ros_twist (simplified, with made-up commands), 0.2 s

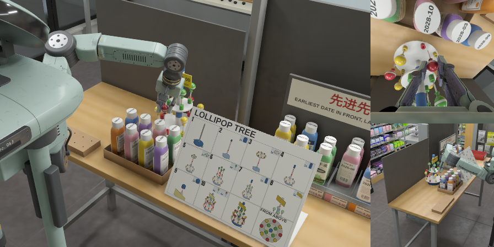R 714 -86 166, 22 28 -94, -26 94 22, 23. Base. Camera -383 -745 946, 74 39 -55, 49 -87 4

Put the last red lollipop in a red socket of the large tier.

twist: {linear: {x: -0.001, y: -0.050, z: -0.049}, angular: {x: 0.00, y: 0.01, z: -0.06}}
gripper: {position: 0.016}
cmd_vel: {linear: {x: 0.000, y: 0.000}, angular: {z: 0.00}}
